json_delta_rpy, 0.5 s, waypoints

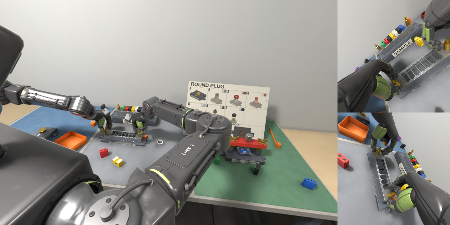R 515 40 947, 0 0 -100, 48 88 -1, 23, tips 15 28 125, 24 66 126, 6 66 125, -10 40 66, -21 39 60. L 470 210 947, 1 -1 -100, -98 -19 -1, 23, tips 15 -28 124, 24 -65 125, 7 -66 126, -10 -40 66, -21 -39 60. Base. Camera -27 -326 1463, 79 31 -52, 37 -93 2

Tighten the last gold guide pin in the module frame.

{"right": {"position": {"x": 0.5, "y": 0.3, "z": -0.2}, "rotation": {"roll": 0.2, "pitch": -0.1, "yaw": 47.1}, "thumb": {"thumb_x": 0.0, "thumb_y": 0.3, "thumb_z": -0.1}, "index": {"index_x": 0.4, "index_y": 0.8, "index_z": 0.0}, "middle": {"middle_x": 0.0, "middle_y": 0.0, "middle_z": -0.7}, "little": {"little_x": 0.3, "little_y": 0.0, "little_z": 0.1}}, "left": {"position": {"x": 0.7, "y": 0.4, "z": -0.9}, "rotation": {"roll": 0.0, "pitch": 0.7, "yaw": 47.0}, "thumb": {"thumb_x": -0.4, "thumb_y": -0.4, "thumb_z": -0.1}, "index": {"index_x": 0.1, "index_y": 0.7, "index_z": -0.2}, "middle": {"middle_x": 0.0, "middle_y": 0.8, "middle_z": -0.9}, "ring": {"ring_x": -0.1, "ring_y": -0.2, "ring_z": -0.4}, "little": {"little_x": 0.2, "little_y": 0.0, "little_z": 0.1}}, "base": {"forward": 0.0, "left": -0.1, "turn_left": 0.0}}
